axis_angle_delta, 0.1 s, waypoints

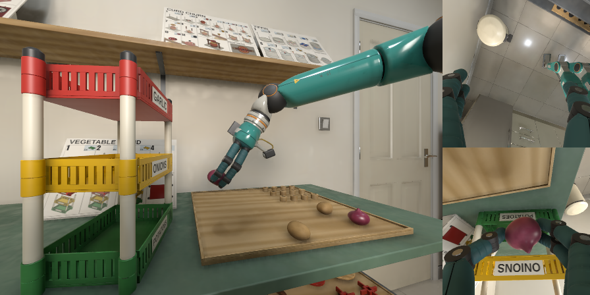R 517 -291 1019, 31 48 -82, -85 53 -1, 39, tips 0 -21 145, 12 34 146, -12 37 146. L 234 522 1116, 0 0 -100, 0 -100 0, 126, tips 0 75 145, 12 -74 147, -12 -74 147. Base. Head -36 0. Camera 180 -53 1089, 81 -59 0, -59 -81 0

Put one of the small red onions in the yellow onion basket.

right position: 1.6 1.3 2.3; rotation: 0.86 -0.51 0.00 7.4; gripper: 2.5; thumb: 0.0 2.5 -1.1; index: 0.0 -2.5 -0.7; middle: 0.0 -2.4 -0.5
left position: 0.0 0.0 0.0
base: 0.1 0.0 0.0
